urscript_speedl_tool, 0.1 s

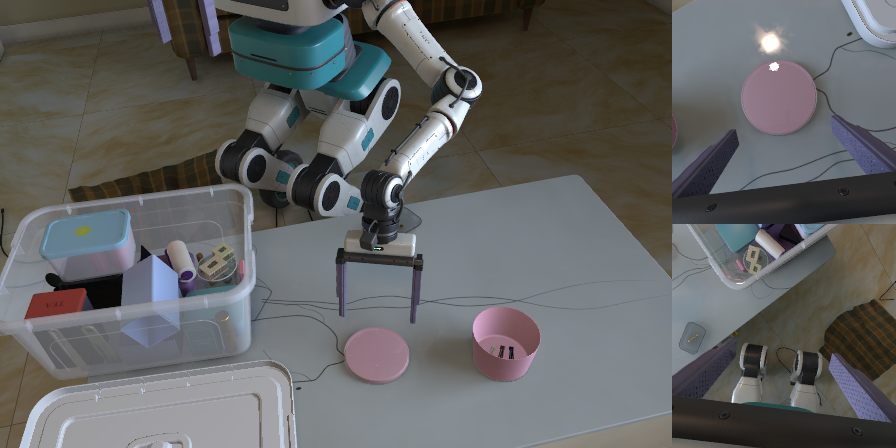R -324 475 1101, 0 100 0, -84 0 54, 128. L 33 881 719, -5 95 -30, -99 0 17, 128. Camera 945, -4 67 74, 100 6 0

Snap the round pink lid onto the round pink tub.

speedl(in_tool([0.000, 0.000, 0.000, 0.00, 0.00, 0.00]), a=5) # right
rq_move(0) # right
speedl(in_tool([0.003, -0.004, 0.033, 0.00, 0.00, 0.00]), a=5) # left
rq_move(0) # left
